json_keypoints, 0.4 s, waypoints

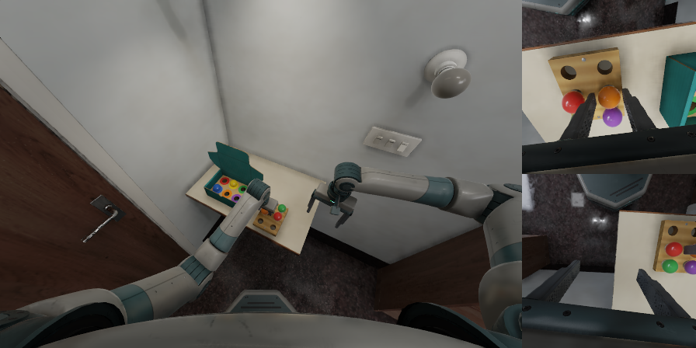R 453 -255 167, 0 0 -100, 55 83 0, 110. L 542 -22 54, 21 -11 -97, 47 88 0, 50. Base. Head 0 50. Camera 132 -2 826, 64 0 -77, 0 -100 0
{"right": {"points": [452.5, -255.1, 287.4, 416.9, -309.1, 167.4, 488.3, -201.1, 167.4]}, "left": {"points": [516.1, -8.2, 170.9, 558.1, 9.4, 54.5, 525.1, -52.8, 54.4]}, "base": [0.0, 0.0, 0.000], "head": [0.000, 0.874]}

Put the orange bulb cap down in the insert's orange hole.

{"right": {"points": [452.4, -254.9, 287.4, 416.8, -309.1, 167.5, 488.2, -201.1, 167.4]}, "left": {"points": [515.7, -7.8, 169.2, 555.3, 4.8, 52.7, 527.5, -47.6, 52.7]}}
